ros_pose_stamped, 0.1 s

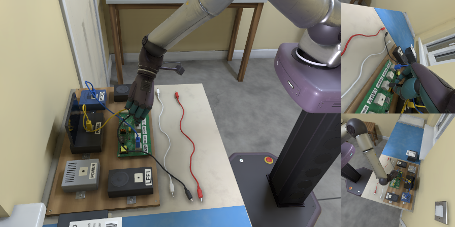R 611 86 79, 39 8 -92, -8 100 5, 0, tips 13 37 124, 16 57 126, 7 44 68, -10 40 62, -21 40 55. Base. Camera 545 690 656, -5 -74 -68, -100 4 3
pose: {position: {x: 0.6108, y: 0.0855, z: 0.0791}, orientation: {x: -0.035, y: 0.979, z: 0.035, w: 0.200}}
gripper: {position: 0.0000}
thumb: {thumb_x: 0.0128, thumb_y: 0.0368, thumb_z: 0.1242}
index: {index_x: 0.0163, index_y: 0.0570, index_z: 0.1257}
middle: {middle_x: 0.0067, middle_y: 0.0438, middle_z: 0.0683}
ring: {ring_x: -0.0098, ring_y: 0.0399, ring_z: 0.0616}
little: {little_x: -0.0208, little_y: 0.0400, little_z: 0.0550}
base: {forward: 0.0000, left: 0.0000, turn_left: 0.000}

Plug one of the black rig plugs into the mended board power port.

pose: {position: {x: 0.6111, y: 0.0854, z: 0.0793}, orientation: {x: -0.034, y: 0.979, z: 0.034, w: 0.200}}
thumb: {thumb_x: 0.0185, thumb_y: 0.0656, thumb_z: 0.1110}
index: {index_x: 0.0217, index_y: 0.0277, index_z: 0.1112}
middle: {middle_x: 0.0067, middle_y: 0.0439, middle_z: 0.0644}
ring: {ring_x: -0.0097, ring_y: 0.0409, ring_z: 0.0576}
little: {little_x: -0.0212, little_y: 0.0408, little_z: 0.0524}
